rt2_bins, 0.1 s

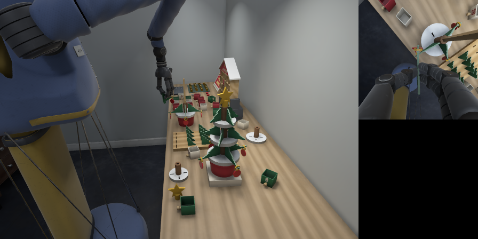R 531 223 214, 3 -6 -100, 59 -80 6, 0, tips 0 -11 176, 15 9 178, -15 10 177. Base. Camera 356 -969 611, 18 88 -43, 97 -23 -6

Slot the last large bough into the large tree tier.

0 134 136 127 128 128 140 255 128 128 128 128 128 128 128 128 128 128 128 128
